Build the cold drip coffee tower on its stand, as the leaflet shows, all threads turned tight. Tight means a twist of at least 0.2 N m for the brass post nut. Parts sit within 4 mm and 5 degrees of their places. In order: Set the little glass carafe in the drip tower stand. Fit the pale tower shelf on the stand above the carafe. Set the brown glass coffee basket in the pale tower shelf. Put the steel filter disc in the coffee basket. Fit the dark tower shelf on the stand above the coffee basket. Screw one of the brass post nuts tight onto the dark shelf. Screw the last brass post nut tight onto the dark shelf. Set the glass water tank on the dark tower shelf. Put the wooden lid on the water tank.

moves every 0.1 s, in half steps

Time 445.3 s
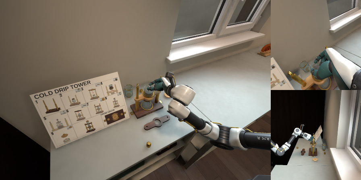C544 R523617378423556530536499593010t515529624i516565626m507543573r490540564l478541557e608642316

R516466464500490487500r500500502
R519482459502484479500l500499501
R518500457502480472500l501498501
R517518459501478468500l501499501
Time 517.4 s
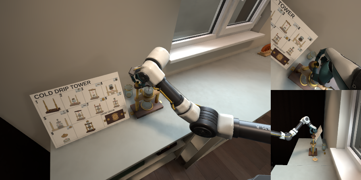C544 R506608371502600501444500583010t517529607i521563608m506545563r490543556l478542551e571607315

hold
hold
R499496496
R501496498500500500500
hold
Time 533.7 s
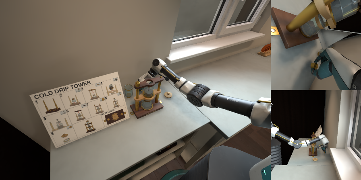C544 R514657418469592526437500423009t515530624i516564625m507545563r490541557l478541552e588618362

R503416495m500501499r500501499l500501499
R503412495
R505410490500502500500
R510404485501506502500
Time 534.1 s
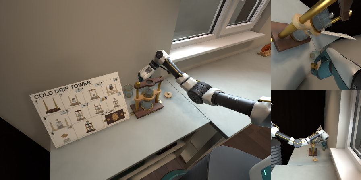C544 R515641417469591526436500423010t515530624i516564625m507546563r490542556l478542551e589615364

R518398476500512500500
R524390468500516500500
R530390460500520500500
R536394452500524500500
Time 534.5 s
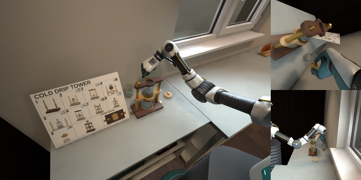C544 R520621411472591530427500431010t515530624i516564625m507546563r490542556l478542551e595615366

R542402444498526501500
R548408436498528501500
R552416428498530501500
R556422423500534500500
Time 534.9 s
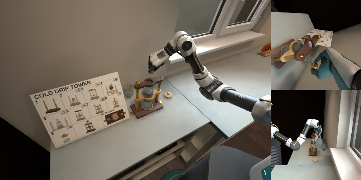C544 R529604399478591535416500446010t515530624i516564625m507546563r490542556l478542551e607614370

R554434423498532501500
R552446430498530501500
R540470446498524499500
R523498466
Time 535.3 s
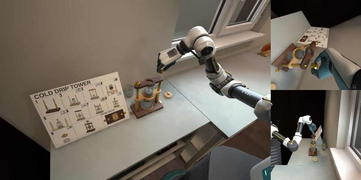C544 R538596388485591538407500463010t515530624i516564625m507546563r490542556l478542551e620608373

R509514483499506498500
R502512493500502500500
hold
hold
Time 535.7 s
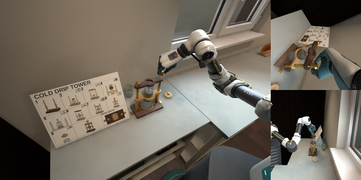C544 R539599387485591538407500464010t515530624i516564625m507546563r490542556l478542551e625608373

hold
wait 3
R499496498
R499502498
R499506498501500502500
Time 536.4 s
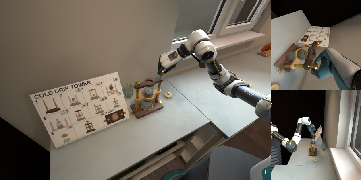C544 R539599387485591538407500464010t515530624i516564625m507546563r490542556l478542551e625608373

R499508498
R499506496501500502500
R499506496
R499508496
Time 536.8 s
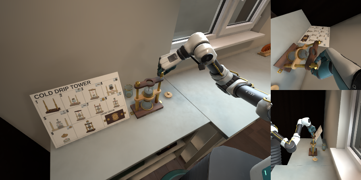C544 R539602387485591538407499464010t515530624i516564625m507546563r490542556l478542551e629607373

R499508498
R499506498
R499506498
R499504496
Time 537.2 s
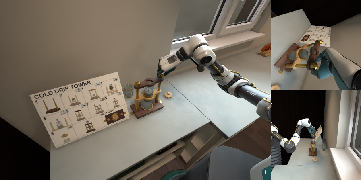C544 R539604387485591538407499464010t515530624i516564625m507546563r490542556l478542551e631607373

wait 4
Rt501509498i501492498r500501500
Rt500503499i500497499
Rt500499500i500501500r500499500
Rt500497500i500503500r500499500
Rt500495500i500505500
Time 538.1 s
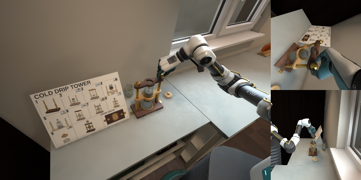C544 R539604387484591538407499464014t515527624i515567625m507546563r490542556l478542551e631607373

Rt500494500i500506500m500499505r500499504l500499504
Rt500496500i500503500m500499506r500499503l500499503
Rm500500506r500499507l501498505
Rm499500506l500500503
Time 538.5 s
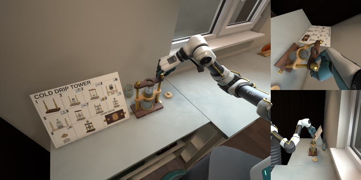C544 R539604387484591538407499464020t515523624i515571625m507545569r490540562l478540555e631607373

R499496498496500499500m499499505l500500503
R500496500491500497500m500499504r500500502l500500502
R499494502481500491500r500500502
R497494503474500489500m500500501l501500501
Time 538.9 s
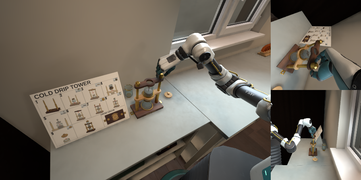C544 R539604387488595530407499464020t515523624i515571625m506543574r490540565l478540558e628608373

R495494504469500486500l501500501
R497494503467500487500
R496494501467500487500l500499501
R498494501471500488500
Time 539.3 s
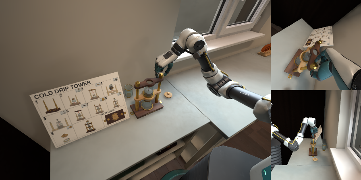C544 R538604388496600509406499465020t515523624i515571625m506543574r490540566l479539559e617609373

R498496501479500492500
R500496500486500494500
hold
hold
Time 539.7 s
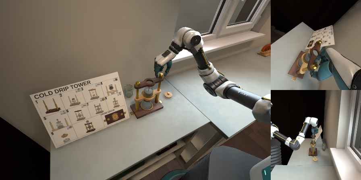C544 R539604388500600500406500465020t515523624i515571625m506543574r490540566l479539559e612609373

hold
Rt500505500i500495500
hold
Rt500505500i500495500
Rt500505500i500495500
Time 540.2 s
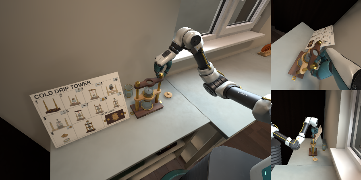C544 R538604388500600500406500465013t515527625i516566626m506543574r490540566l479539559e612609373

Ri500495500
Rt500499500i500497500
Rt500504499i500495499
Rt501509497i501491497m500500497r500500498l500501498
Rt501513496i502489496r500500497l501500497
Rm500500497r500500497l501501497
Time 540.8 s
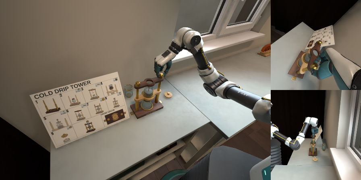C544 R538604388500600500406500465010t515529624i516563625m506544572r490540564l479539558e612609373

Rt500513497i501489497m500500497r500500497l501501498
Rt500512497m500500497r500500497l500500498
Rm500500497r500500497l500500498
hold
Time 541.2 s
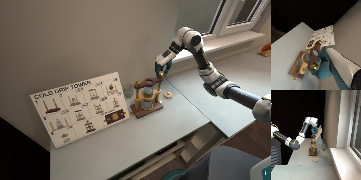C544 R539604388500600500406500465009t515529624i515563625m506544568r490540560l479540554e612609373

Rt501512497m500500497r500501497l500501498
hold
Rm500500497r500501498l500501498
hold
Rm500501498r499501499
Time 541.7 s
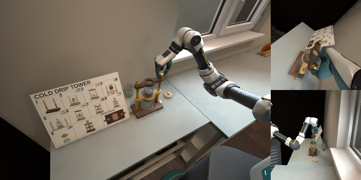C544 R539604388500600500406500465010t515529624i515563625m506544564r490542557l478541552e612609373

hold
hold
Rr500501499l500501499
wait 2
Rt501506498i501494498m500500501r500499501l500499501
Rt500496500i500504500m500500502r500499502l500499502
Rt498495500i501505500m500500503r500499503l501499503
Rt493498500i506503500m500500503r500500503
